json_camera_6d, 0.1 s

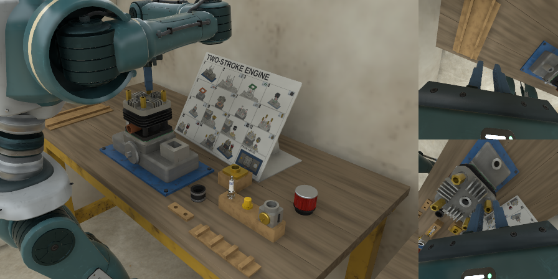R -181 -164 1157, 0 89 46, -22 -45 86, 21. L -482 -294 1335, 1 89 46, 83 25 -50, 22. Base. Camera 619, 0 -89 -46
{"right": {"position": [-0.181, -0.164, 1.157], "rotation": [-0.975, 0.102, -0.200, -0.224, -0.453, 0.863], "gripper": 0.021}, "left": {"position": [-0.482, -0.294, 1.335], "rotation": [0.555, -0.389, 0.735, 0.832, 0.246, -0.498], "gripper": 0.022}, "base": [0.000, 0.000, 0.000]}

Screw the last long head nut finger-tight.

{"right": {"position": [-0.180, -0.164, 1.157], "rotation": [-0.931, 0.175, -0.321, -0.366, -0.430, 0.826], "gripper": 0.000}, "left": {"position": [-0.482, -0.294, 1.335], "rotation": [0.555, -0.389, 0.735, 0.832, 0.246, -0.498], "gripper": 0.022}, "base": [0.000, 0.000, 0.000]}
